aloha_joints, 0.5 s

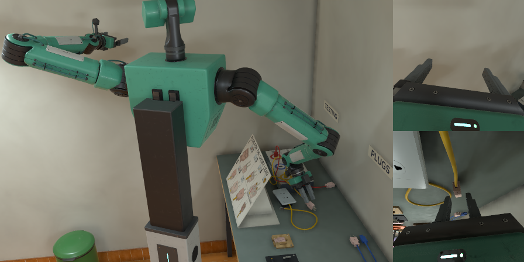R joints 29 45 -74 76 42 -88 -16, 396 -460 50, -32 -49 -81, 83 -55 0, 32. L joints 55 137 -52 138 -26 -9 -51, 421 499 795, 100 -3 -7, -5 -97 -22, 110. Torso joints 922. Base. Camera -1217 -631 1165, 83 37 -42, 38 -92 -7
[0.957, 2.388, -0.916, 2.416, -0.450, -0.157, -0.893, 1.00, 0.512, 0.793, -1.287, 1.330, 0.730, -1.535, -0.277, 0.29, 0.922, 0.000, 0.000, 0.000]

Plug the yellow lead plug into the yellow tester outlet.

[0.958, 2.389, -0.917, 2.417, -0.450, -0.156, -0.893, 1.00, 0.498, 0.724, -1.281, 1.192, 0.725, -1.483, -0.277, 0.22, 0.922, 0.000, 0.000, 0.000]
